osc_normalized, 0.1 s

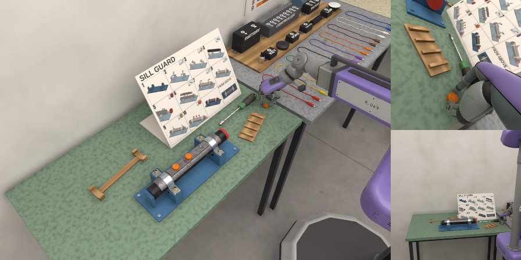R 610 -76 15, 0 0 -100, 74 67 0, 1, tips 15 33 121, 15 64 123, 6 33 78, -8 29 71, -16 30 61. Base. Camera 200 811 929, 45 -48 -75, -75 -66 -2

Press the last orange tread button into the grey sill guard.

[0.000, 0.000, 0.050, 0.000, 0.000, 0.000, 1.00, 0.000, 0.000, 0.000, 0.000, 0.000, 0.000, 0.000, 0.000, -0.007, 0.000, -0.002, -0.007, 0.000, 0.000, 0.000, 0.000, 0.000, 0.000]
